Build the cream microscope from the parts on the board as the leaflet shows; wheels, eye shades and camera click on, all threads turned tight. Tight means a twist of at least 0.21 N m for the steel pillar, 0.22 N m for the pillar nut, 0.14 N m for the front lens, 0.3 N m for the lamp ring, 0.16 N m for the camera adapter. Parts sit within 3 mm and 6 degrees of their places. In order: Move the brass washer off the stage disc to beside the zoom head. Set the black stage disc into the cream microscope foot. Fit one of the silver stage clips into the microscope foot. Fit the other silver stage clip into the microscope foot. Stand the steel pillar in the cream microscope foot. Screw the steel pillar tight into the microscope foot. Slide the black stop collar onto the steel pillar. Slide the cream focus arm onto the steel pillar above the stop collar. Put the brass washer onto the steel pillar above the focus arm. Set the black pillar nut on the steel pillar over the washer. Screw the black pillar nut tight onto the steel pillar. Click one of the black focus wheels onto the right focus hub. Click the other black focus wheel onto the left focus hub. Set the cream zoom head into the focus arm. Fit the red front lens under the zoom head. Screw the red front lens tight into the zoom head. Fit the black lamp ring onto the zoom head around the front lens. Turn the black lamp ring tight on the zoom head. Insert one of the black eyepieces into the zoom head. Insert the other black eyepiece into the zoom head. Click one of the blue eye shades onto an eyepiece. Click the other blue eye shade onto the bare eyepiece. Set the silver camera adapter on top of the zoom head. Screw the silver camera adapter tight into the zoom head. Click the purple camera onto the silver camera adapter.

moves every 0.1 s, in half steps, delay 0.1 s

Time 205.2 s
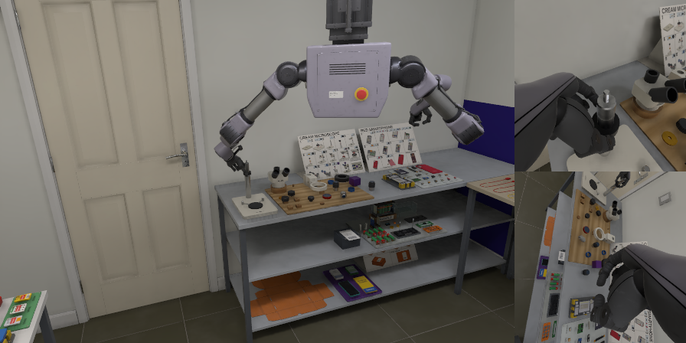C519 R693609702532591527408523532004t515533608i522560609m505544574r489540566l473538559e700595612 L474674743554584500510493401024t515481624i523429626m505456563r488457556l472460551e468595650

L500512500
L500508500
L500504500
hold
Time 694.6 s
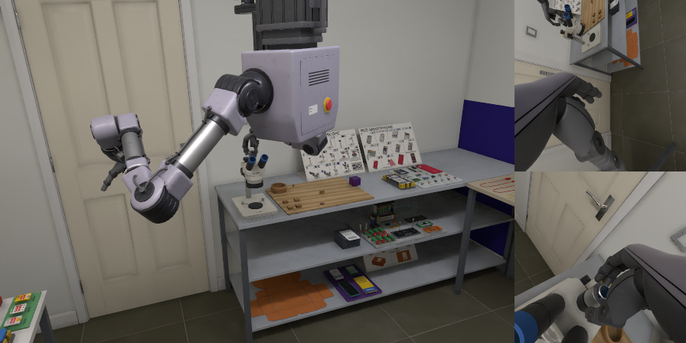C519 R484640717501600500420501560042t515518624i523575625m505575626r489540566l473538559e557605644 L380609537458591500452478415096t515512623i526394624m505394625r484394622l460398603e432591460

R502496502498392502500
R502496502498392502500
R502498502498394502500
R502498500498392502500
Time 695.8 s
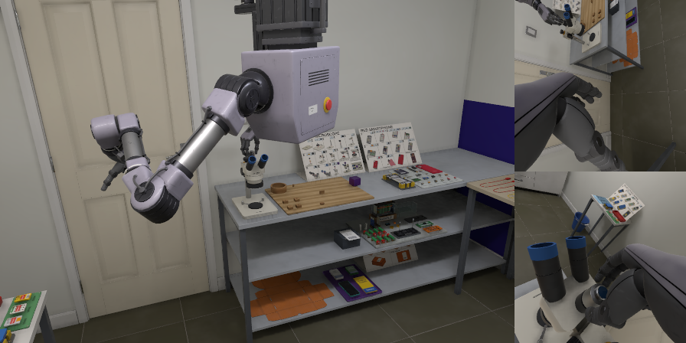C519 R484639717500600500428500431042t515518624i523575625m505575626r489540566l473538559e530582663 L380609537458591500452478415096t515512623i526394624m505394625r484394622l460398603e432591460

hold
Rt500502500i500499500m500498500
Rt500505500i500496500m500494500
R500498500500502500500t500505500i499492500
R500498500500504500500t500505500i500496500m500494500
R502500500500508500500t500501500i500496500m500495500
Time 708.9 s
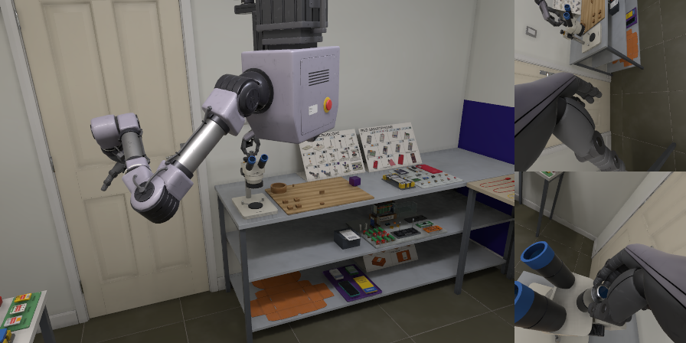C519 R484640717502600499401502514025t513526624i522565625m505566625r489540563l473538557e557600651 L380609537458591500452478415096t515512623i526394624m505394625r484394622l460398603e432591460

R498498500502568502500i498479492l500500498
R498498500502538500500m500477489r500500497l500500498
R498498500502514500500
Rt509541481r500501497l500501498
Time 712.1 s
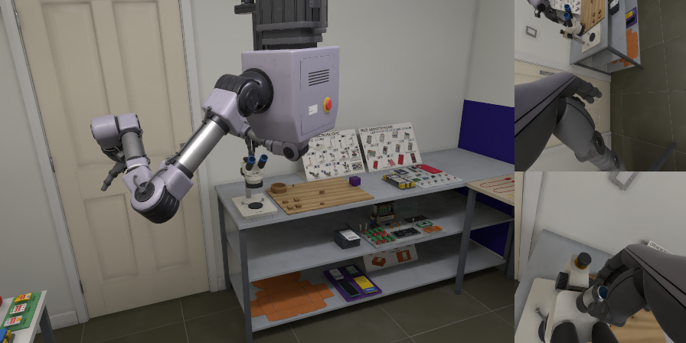C519 R483640718501600500517500599025t514525624i522565625m505565625r488543556l472540551e531610633 L380609537458591500452478415096t515512623i526394624m505394625r484394622l460398603e432591460

R500512500500526500500
R500512498498528498500
R500512498500526498500
R500512500500526498500
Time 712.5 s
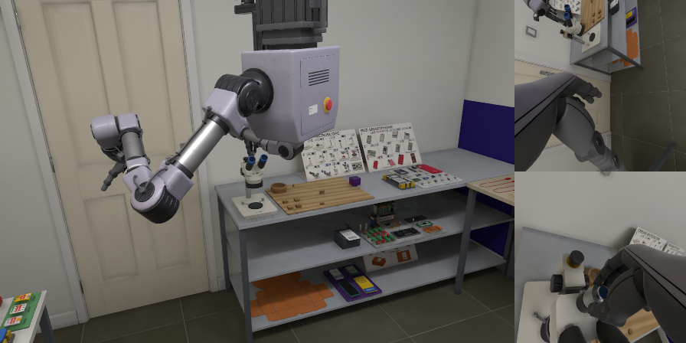C519 R483640718501600500536500593025t514525624i522565625m505565625r488543556l472540551e526609633 L380609537458591500452478415096t515512623i526394624m505394625r484394622l460398603e432591460

R500512500500526500500
R500512500500526500500
R502512498500526498500
R500512498498526498500t509542481i498481493m500479490
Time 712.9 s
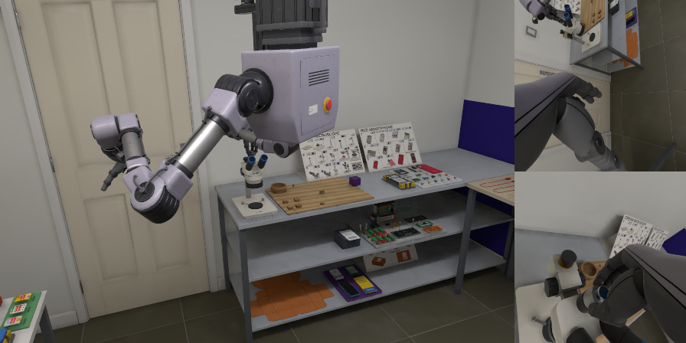C519 R484640718500600500553500585025t513525624i522564625m505565625r488543556l472540551e521606634 L380609537458591500452478415096t515512623i526394624m505394625r484394622l460398603e432591460

R500512498498528498500
R502512498500528498500
R502512498500526500500
R502512498500526500500t511542481
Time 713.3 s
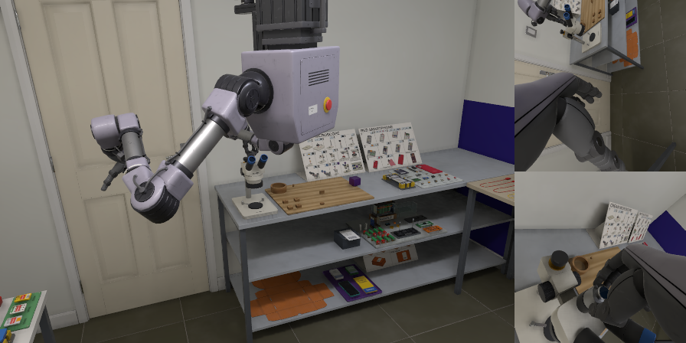C519 R484640718500600500569500573025t512525624i522564625m505566625r488543556l472540551e517603636 L380609537458591500452478415096t515512623i526394624m505394625r484394622l460398603e432591460

R502512498500522498500
R502512498498514498500
R500500498500498500500
hold
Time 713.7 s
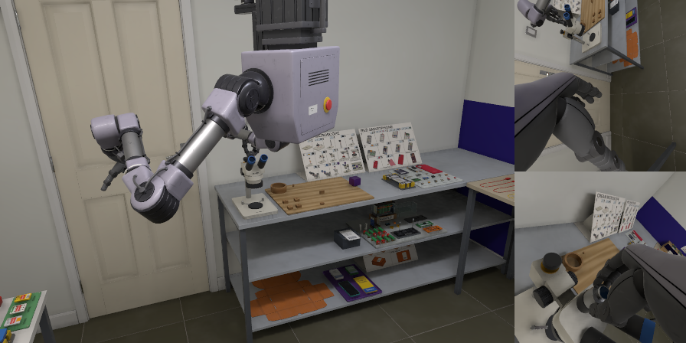C519 R484640718500600500576500564025t512525624i522564625m505566625r488543556l472540551e515602637 L380609537458591500452478415096t515512623i526394624m505394625r484394622l460398603e432591460

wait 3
Rt511542480
Rt506523493i499490497m500488495
Rt499500500i500499500m500499500
R500502502500500500500t500499500i500501500m500501500
hold
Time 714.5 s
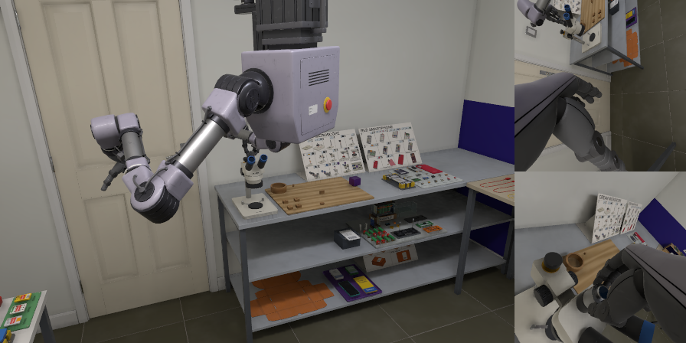C519 R484640718500600501575500566028t513524624i522566625m505567626r488543556l472540551e515602637 L380609537458591500452478415096t515512623i526394624m505394625r484394622l460398603e432591460

R500502500500498500500t501500500i500501500m500501500
Ri500501500
R500502500500498500500t501496500i500505500m500505500
Rt502494500i501509500m500509499r500498505l500498504
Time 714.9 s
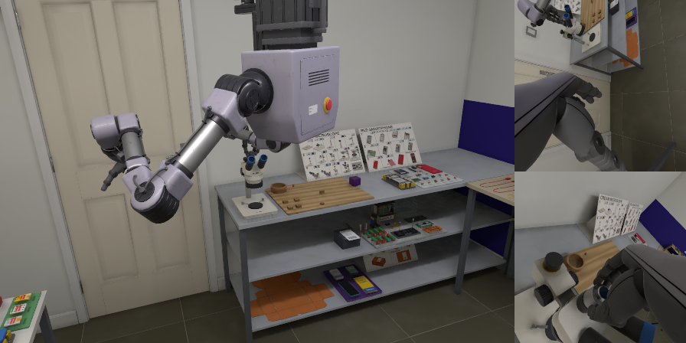C519 R484640718500600500574500567031t513522624i522567625m505568626r488543556l472540551e515602637 L380609537458591500452478415096t515512623i526394624m505394625r484394622l460398603e432591460

Rt502492500i501511500m500511499r500497506l501497505
Rt501495500i501507500m500506500r500497507l501498506
Rt500498500r500499506l500499505
R500494500
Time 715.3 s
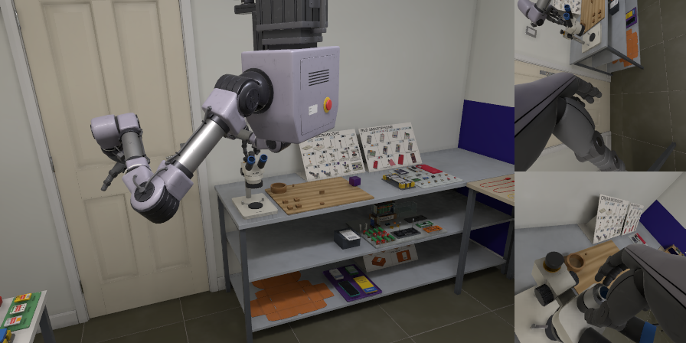C519 R484640718500600500574500568048t515515624i523578625m505578625r489540562l473538557e516602637 L380609537458591500452478415096t515512623i526394624m505394625r484394622l460398603e432591460

R500482500t500501500
R500470500
R500456500r500500501
R500452500
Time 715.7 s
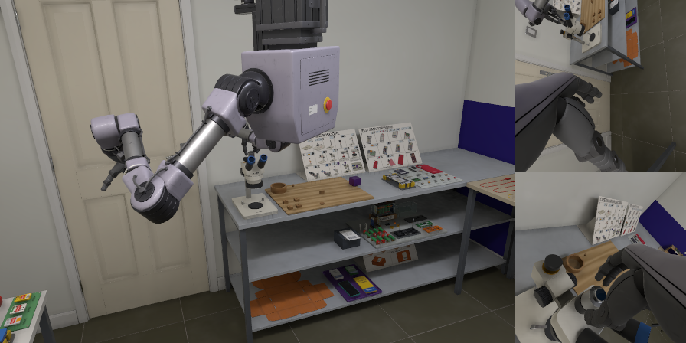C519 R484635718500600500574500568048t515515624i523578625m505578626r489540565l473538559e515602638 L380609537458591500452478415096t515512623i526394624m505394625r484394622l460398603e432591460

R500460500
R500474498
R500486500
hold
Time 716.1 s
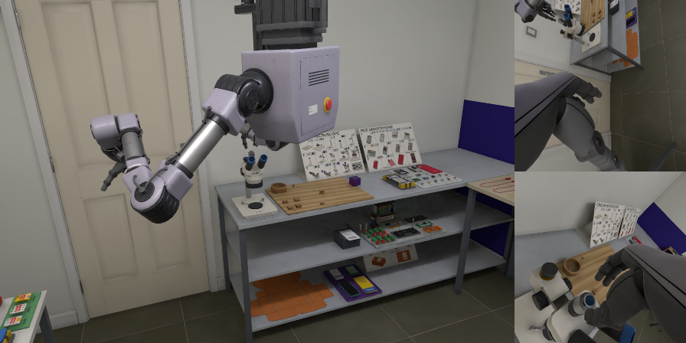C519 R484628718500600500574500568047t515516624i523578625m505578626r489540566l473538559e515600639 L380609537458591500452478415096t515512623i526394624m505394625r484394622l460398603e432591460

R500500500
hold
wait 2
B499496499
B496488496
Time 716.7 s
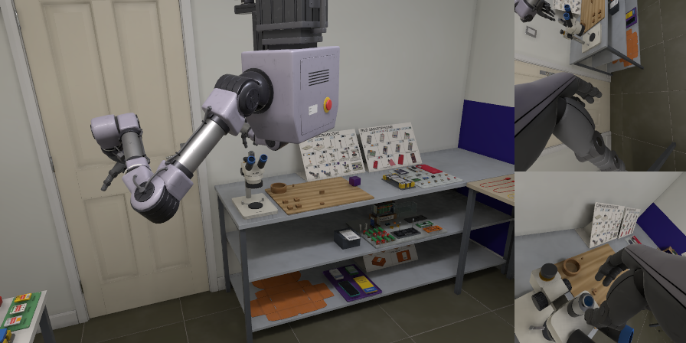C519 R484628718500600500574500568047t515516624i523578625m505578626r489540566l473538559e515600639 L380609537457591500452477415096t515512623i526394624m505394625r484394622l460398603e433591461

B492477493
B488466490
B486456487
B483449484
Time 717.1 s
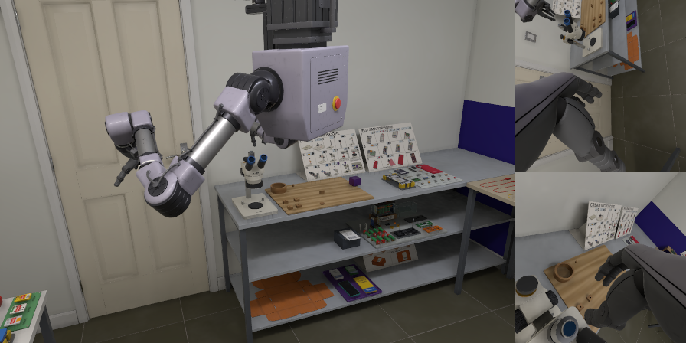C519 R501628727500600500576500565047t515516624i523578625m505578626r489540566l473538559e530600648 L392609550458591501449478417096t515512623i526394624m505394625r484394622l460398603e442591472

B481444483
B480441482
B479438481
B479438481
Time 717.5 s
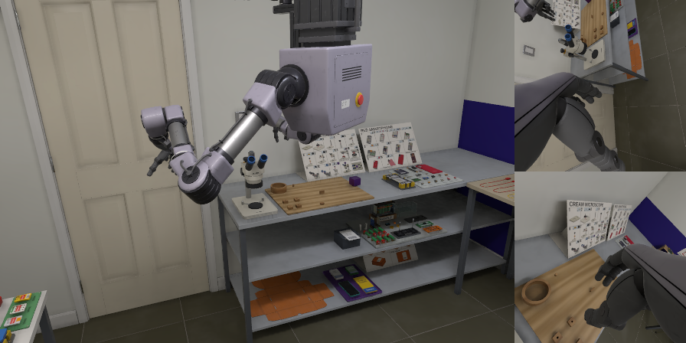C519 R539627746500600501580500561047t515516624i523578625m505578626r489540566l473538559e558600663 L419609576458591504444478420096t515512623i526394624m505394625r484394622l460398603e461591492

B480442482
B481446483
B484452485
B487460488
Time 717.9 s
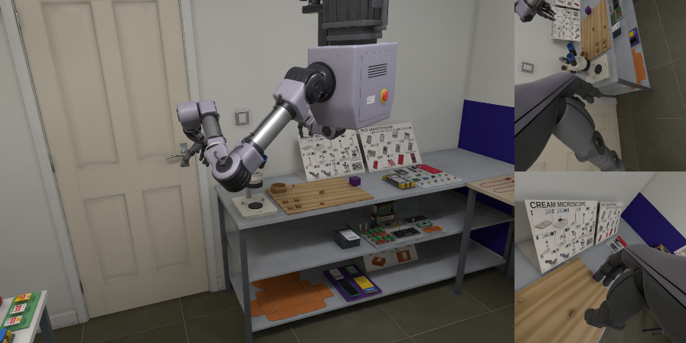C519 R566627758500600500582500557047t515516624i523578625m505578626r489540566l473538559e586600675 L439609593458591506441477423096t515512623i526394624m505394625r484394622l460398603e480591510

B490470491
B493479493
B496489496
hold
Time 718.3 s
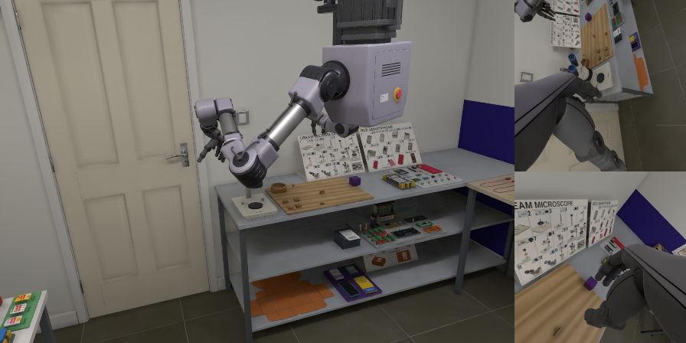C519 R580627763500600500583500555047t515516624i523578625m505578626r489540566l473538559e597600680 L449609601458591507439478424096t515512623i526394624m505394625r484394622l460398603e488591517

hold
hold
hold
hold
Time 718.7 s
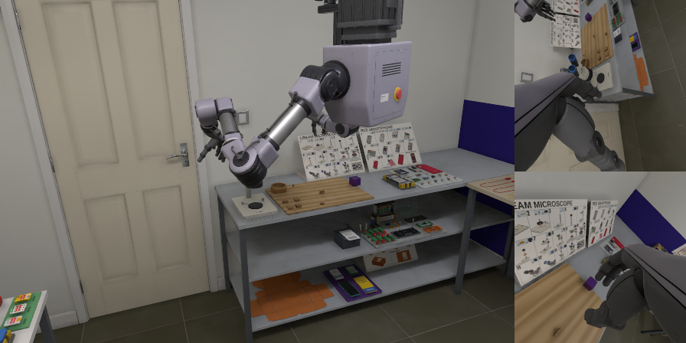C519 R579627762500600500583500555047t515516624i523578625m505578626r489540566l473538559e597600679 L448609600458591507439478424096t515512623i526394624m505394625r484394622l460398603e487591516

R500504500 L500504500
R500516500e500516500 L500514500e500516500
R500530500e500532500 L500530500e498532500
R500544498e500542500 L500544500e500544500
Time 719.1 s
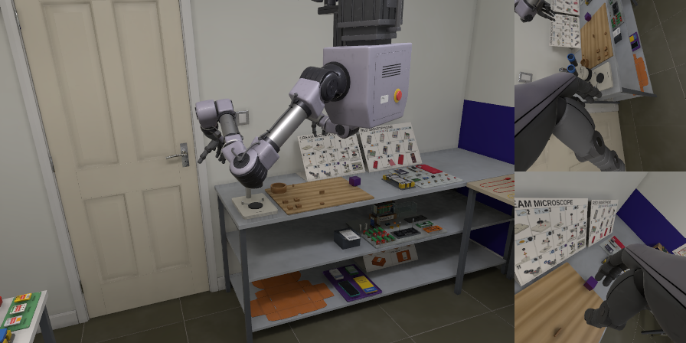C519 R579631762500600500583500555047t515516624i523578625m505578626r489540566l473538559e597604679 L448613600458591507439478424096t515512623i526394624m505394625r484394622l460398603e488595516

R500550500e500544498 L500552500e506548501
R500552500e500544498 L500552500e506548501
R500544500e500542500 L500544500e502542500
R500540500e500540500 L500538500e498540500
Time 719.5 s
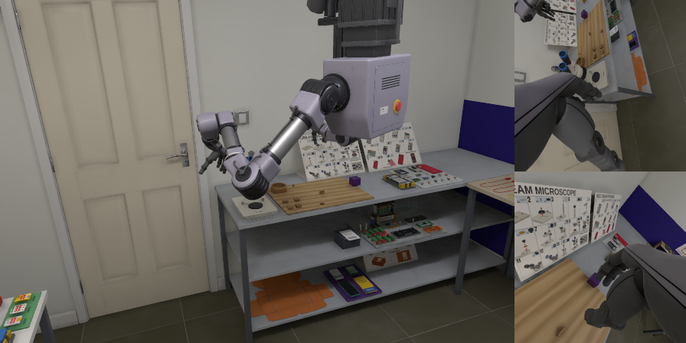C519 R579642762500600500583500555047t515516624i523578625m505578626r489540566l473538559e597613679 L448624600458591507439478424096t515512623i526394624m505394625r484394622l460398603e489605517

R500538500e500540500 L500538500e500538500
R500538500e500540500 L500538500e500540500
R500536500e500540502 L500536500e498538500
R500526500e499536504 L500526500e492532498
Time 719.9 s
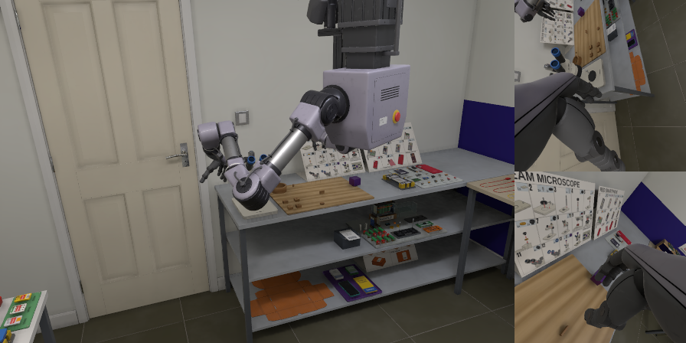C519 R579651762500600500583500555047t515516624i523578625m505578626r489540566l473538559e597622679 L448632600458591507439478424096t515512623i526394624m505394625r484394622l460398603e488614517

R500512502e499522504 L500512500e494518499
L500502500
R500500500
hold
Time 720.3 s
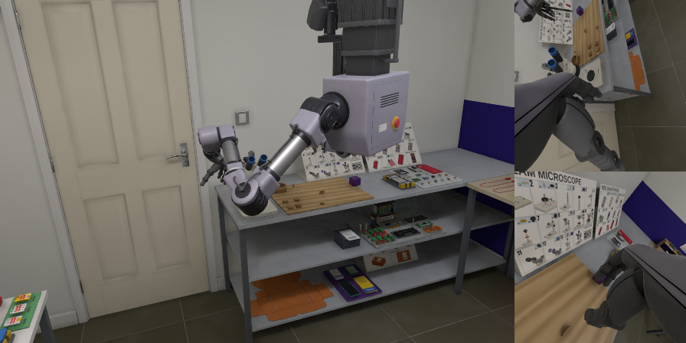C519 R579652763500600500583500555047t515516624i523578625m505578626r489540566l473538559e597625680 L448633600458591507439477424096t515512623i526394624m505394625r484394622l460398603e487616516

hold
hold
R514510503500490500500t500497500i500503500m500503500
R531524508500476500500t500494500i501506500m500506500
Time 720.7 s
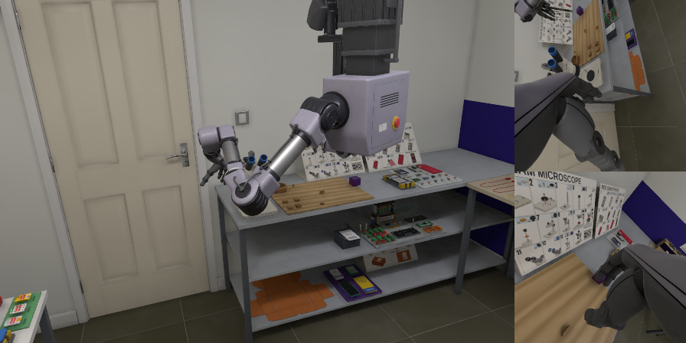C519 R580653763500600500582500557048t515515624i523578625m505578626r489540566l473538559e599626679 L448633600458591507439478424096t515512623i526394624m505394625r484394622l460398603e487616516

R558544514500460500500t500491500i501509500m500509500
R576556517500446500500
R588566520500438500500
R589566522500436500500
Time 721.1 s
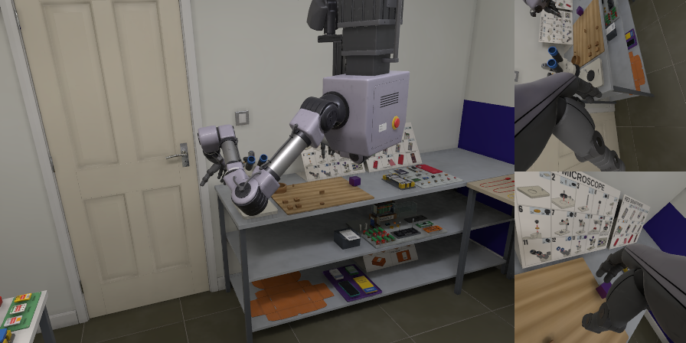C519 R595664766501600500555500583065t515507624i524587625m505587626r489540566l473538559e621633676 L448633600458591507439478424096t515512623i526394624m505394625r484394622l460398603e487616516

R587564522500434502500
R590564520502434502500
R590564520502436502500
R586564519500436502500
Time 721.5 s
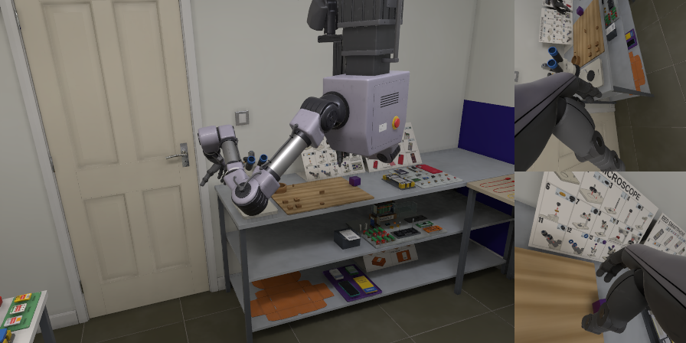C519 R614679771501600499509501600066t515507624i524587625m505587626r489540566l473538559e651630674 L449633600458591507439478424096t515512623i526394624m505394625r484394622l460398603e487616516

R584562521500438502500
R584558521502442502500
R568544518502454502500
R545528511502470500500
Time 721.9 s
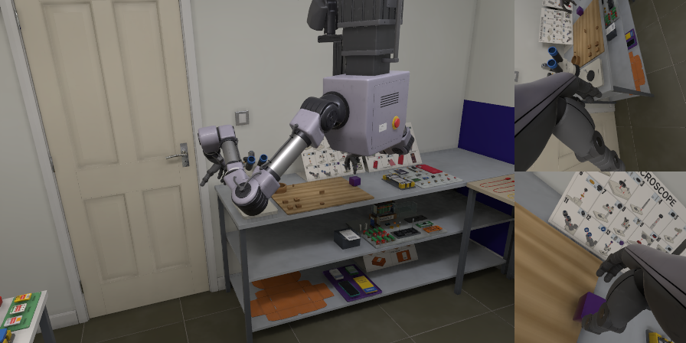C519 R631691775500600499467501594066t515506624i524587625m505587626r489540566l473538559e662622677 L449634600458591507439478424096t515512623i526394624m505394625r484394622l460398603e487616516

R521514506502486500500
hold
hold
hold
hold
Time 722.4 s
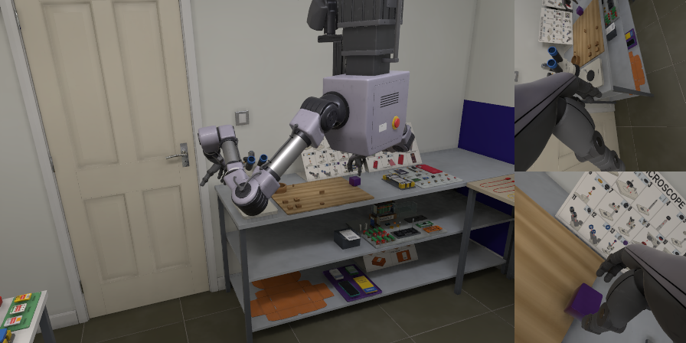C519 R634692776500600500461500592066t515506624i524587625m505587626r489540566l473538559e662621678 L448633600458591507439478424096t515512623i526394624m505394625r484394622l460398603e487616516

R500504500
R500516500
R500528500
R500538500500498500500
R500538502
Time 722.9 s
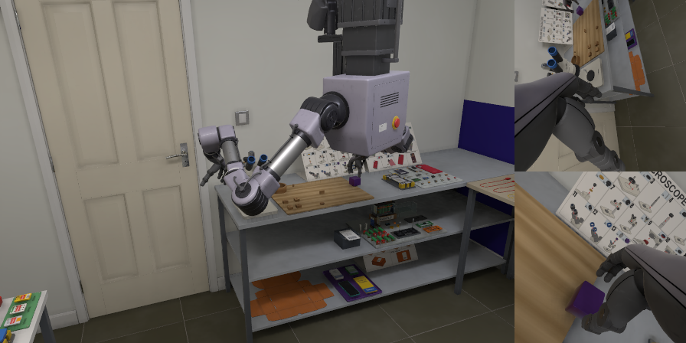C519 R634697776500600500461500592066t515506624i524587625m505587626r489540566l473538559e658623679 L448633600458591507439478424096t515512623i526394624m505394625r484394622l460398603e487616516

R500534502
R500528500
R500516500
hold
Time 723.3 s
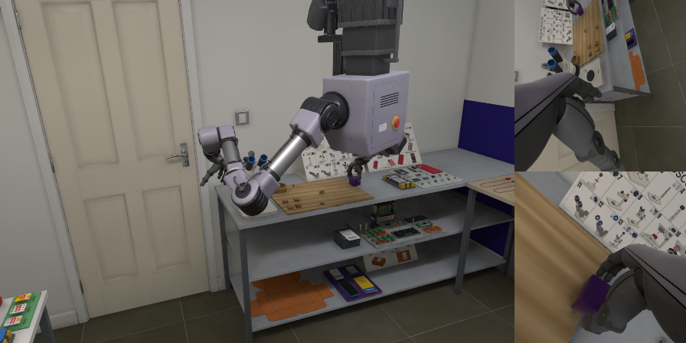C519 R634704776500600499460500592066t515506624i524587625m505587626r489540566l473538559e652624680 L448633600458591507439477424096t515512623i526394624m505394625r484394622l460398603e487616516

hold
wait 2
Rt500503500i500497500m500498500
Rt500507500i499494500m500495500
hold
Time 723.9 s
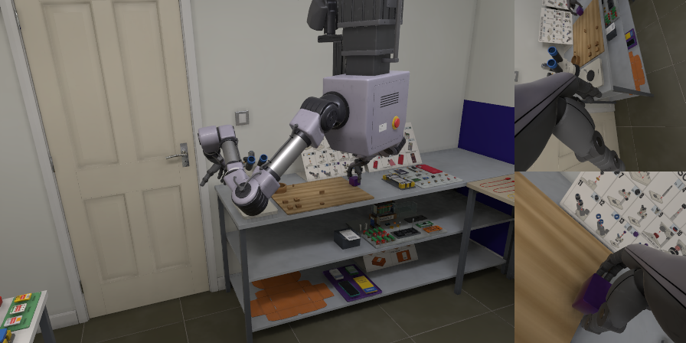C519 R634704776500600500460500592061t515509624i524585625m505585626r489540566l473538559e652624680 L448633600458591507439478424096t515512623i526394624m505394625r484394622l460398603e487616516

Rt500505500i499495500m500495500
Rt500504500i500495500m500495500
Rt500504500i500495500m500495500
Rt500504500i500495500m500494500
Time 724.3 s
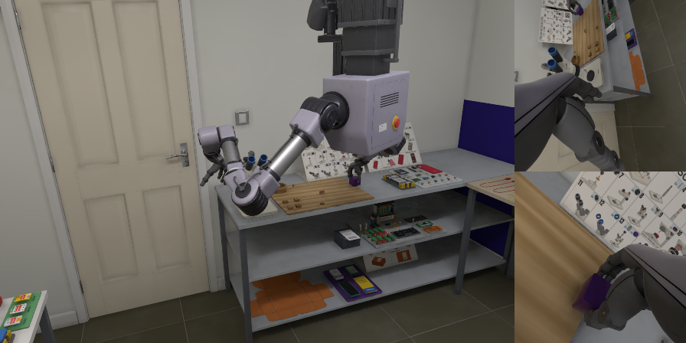C519 R634704776500600500460500592049t515515624i523578625m505579626r489540566l473538559e652624680 L448633600458591507439478424096t515512623i526394624m505394625r484394622l460398603e487616516

Rt500499500i500495500m500494500
Rt500506500i500497500m500496499
Rt502524495i499490498m500490496r500500498l500500498
Rt504541488i499484496m500484494r500500497
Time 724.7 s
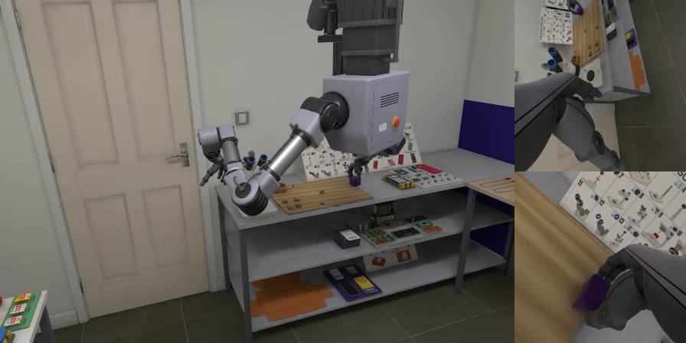C519 R634704776500600500460500592046t515515624i523576625m505576625r489540566l473538559e652624680 L448633600458591507439478424096t515512623i526394624m505394625r484394622l460398603e487616516

Rt504544484i498480495m500481493l500500497
Rt505544484i498477495m500478493r500500497
Rt505543484r500500497l500500498
Rl500500498
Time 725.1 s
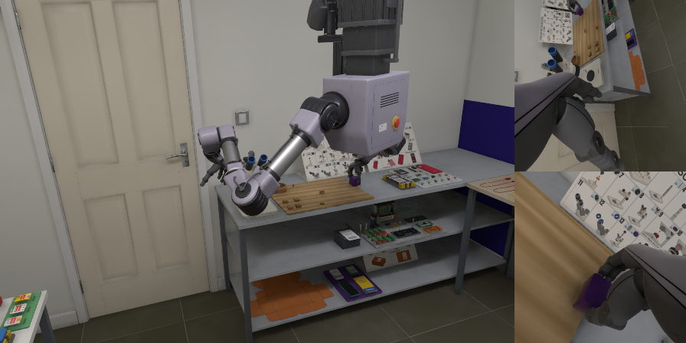C519 R634704776500600500460500592044t514518624i523576625m505576625r489540562l473538556e652624680 L448633600458591507439478424096t515512623i526394624m505394625r484394622l460398603e487616516

R500500500i498477494m500477492r500500497l500500498
hold
Rr500501497l500501498
hold
R500486500
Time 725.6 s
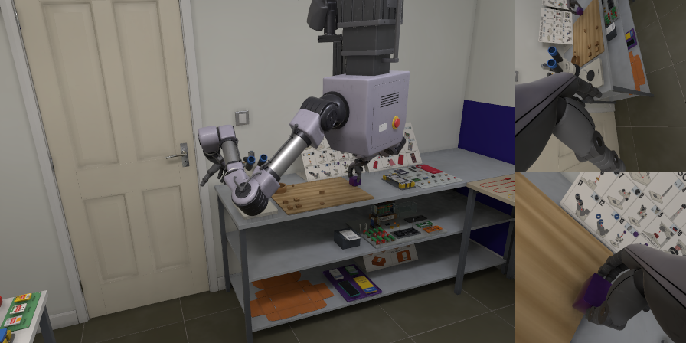C519 R634704776500600500460500592043t514518624i523576625m505576625r488540558l473538553e652624680 L448633600458591507439478424096t515512623i526394624m505394625r484394622l460398603e487616516

R498468500r500501498l500501498
R477446491500494500500
R449434481500486500500
R418430469500476500500t506543484r500502499l500501499
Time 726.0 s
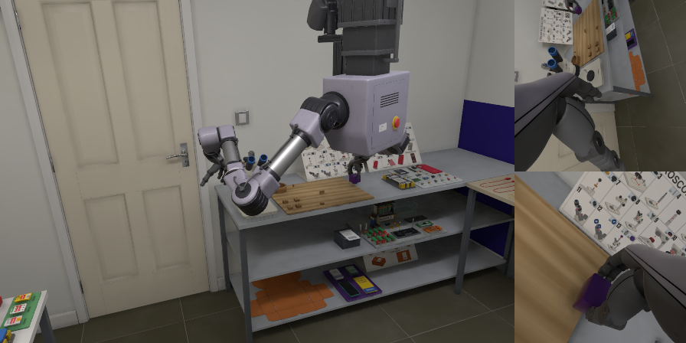C519 R630695775500600500458500591043t514518624i523576625m505576625r488542556l472539551e660622677 L449633600458591507439478424096t515512623i526394624m505394625r484394622l460398603e487616516

R398436461500470502500
R390440457500468502500
R386440457498468500500
R386440457498468500500
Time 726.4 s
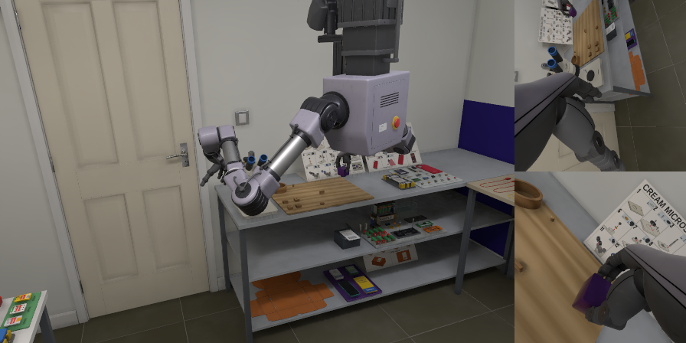C519 R609682766500600501439500579043t515518624i523576625m505576625r488543555l472540550e660624676 L448633600458591507439477424096t515512623i526394624m505394625r484394622l460398603e487616516

R384440458498468502500
R386440457500466502500
R384438456500466502500
R384438456498466500500
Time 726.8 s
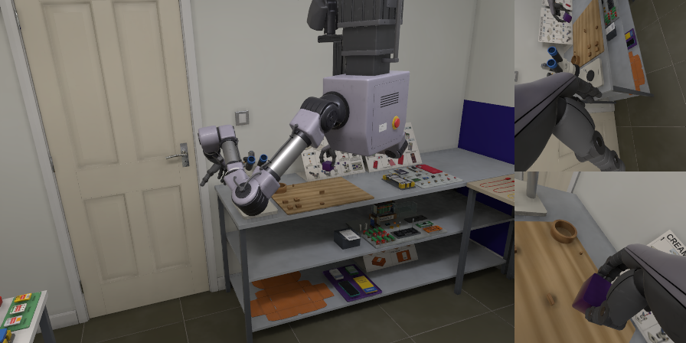C519 R584669756501600501422500562043t515518624i523576625m505576625r488543555l472540550e647629676 L449633600458591507439477424096t515512623i526394624m505394625r484394622l460398603e488616516

R386440459498468500500
R384438458500468500500
R384438456500468502500
R386438457500468502500
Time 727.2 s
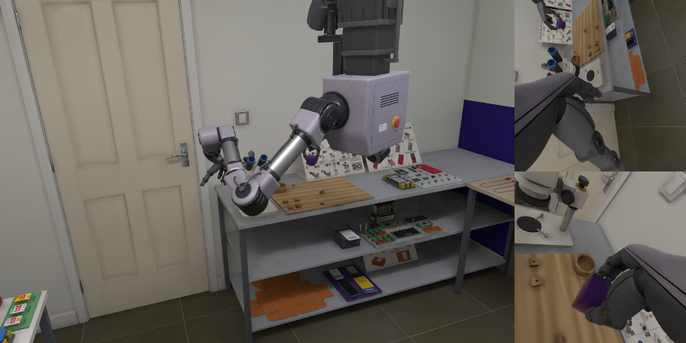C519 R560656747501600501409500542043t515518624i523576625m505576625r488543555l472540550e624633676 L448633600458591507439477424096t515512623i526394624m505394625r484394622l460398603e488616517

R390440459500468500500
R388440459498466500500
R386438457498468500500
R388438457500468500500
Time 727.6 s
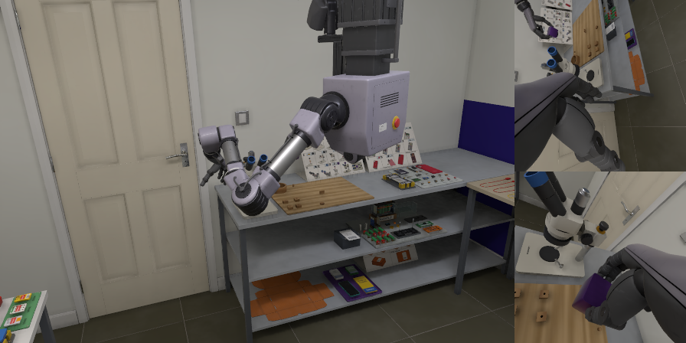C519 R535643737500600500402500518043t515518624i523576625m505576625r488543555l472540550e596628675 L448633600458590507439477424096t515512623i526394624m505394625r484394622l460398603e488616517

R390442457500468500500
R388440457500468500500
R386438457500468500500
R388438457500470500500
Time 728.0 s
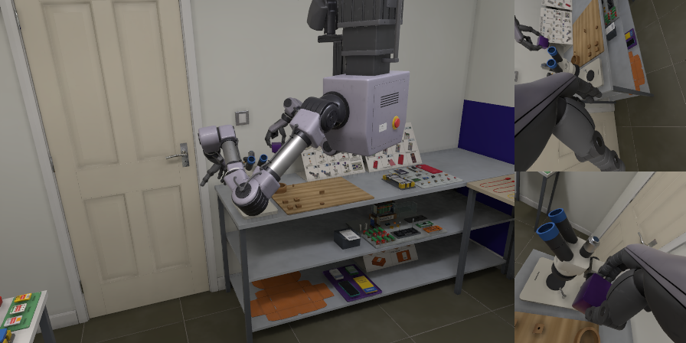C519 R511630727501600500400501494043t515518624i523576625m505576625r488543555l472540550e573614673 L448633600458590507439477424096t515512623i526394624m505394625r484394622l460398603e488616516

R390440457500470500500
R403458464500472500500
R420478470500476502500
R449504480502486502500
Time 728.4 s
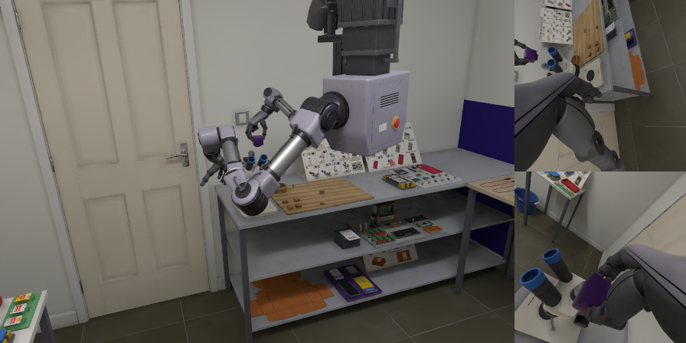C519 R488619719501600500404501472043t515518624i523576625m505576625r488543555l472540550e559596672 L448633600458590507439477424096t515512623i526394624m505394625r484394622l460398603e488616516

R481524494502496502500
R500526500
hold
hold
